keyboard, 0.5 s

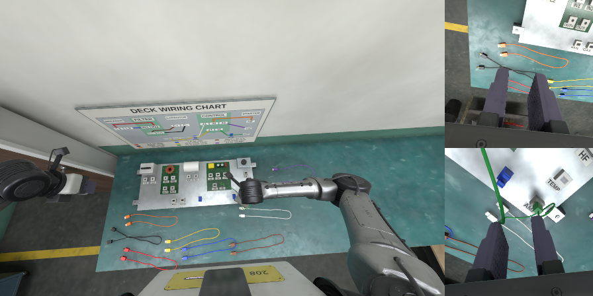R 95 695 44, -1 100 1, 58 0 82, 28. L -458 514 55, 0 100 0, 100 0 7, 24. Base. Head -4 69. Camera 852, 0 93 36, 100 0 0

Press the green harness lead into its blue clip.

R> d58 r12 w20 i2 q25 j6
